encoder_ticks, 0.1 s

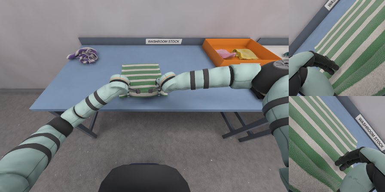R joints 98 49 -96 103 62 -71 112, 589 -86 824, 9 0 -100, 99 7 9, 70, tips 13 -2 104, 18 81 105, 3 81 105. L joints 55 31 -39 105 52 -111 94, 579 98 824, 9 0 -100, -99 -6 -9, 71, tips 13 3 104, 18 -80 106, 3 -81 106. Torso joints 173. Base. Head 0 40. Camera 191 0 1279, 60 0 -80, 0 -100 0
3159,2601,957,3220,2751,1239,3326,70,13,-2,104,18,81,105,3,81,105,2676,2401,1603,3244,2641,788,3119,71,13,3,104,18,-80,106,3,-81,106,173,0,0,2048,2048,2505

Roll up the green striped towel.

3159,2602,958,3224,2746,1236,3331,70,13,-2,104,18,80,105,3,80,106,2677,2401,1604,3245,2643,785,3120,71,13,2,105,18,-80,106,3,-81,105,173,0,0,2048,2046,2505
